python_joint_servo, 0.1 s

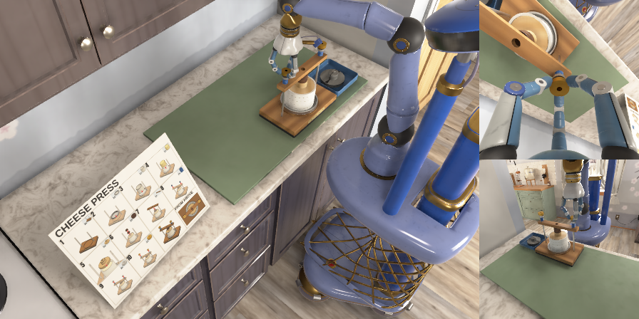R joints -8 5 8 90 -1 86 -82, 436 104 264, 0 0 -100, -15 99 0, 25, tips 0 -21 146, 19 10 146, -17 10 146. Torso joints 508. Base. Camera -229 1039 1231, 43 -45 -78, -73 -68 -1
arm.servo_j([-0.147, 0.087, 0.133, 1.564, -0.012, 1.493, -1.438])
arm.gripper.move(0.025)
arm.move_thumb(0.000, -0.021, 0.146)
arm.move_index(0.019, 0.010, 0.146)
arm.move_middle(-0.017, 0.010, 0.146)
torso.move(0.508)
base.move(0.000, 0.000, 0.000)

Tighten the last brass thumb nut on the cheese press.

arm.servo_j([-0.168, 0.086, 0.109, 1.562, -0.009, 1.496, -0.908])
arm.gripper.move(0.011)
arm.move_thumb(0.000, -0.008, 0.140)
arm.move_index(0.002, 0.001, 0.137)
arm.move_middle(0.000, -0.001, 0.137)
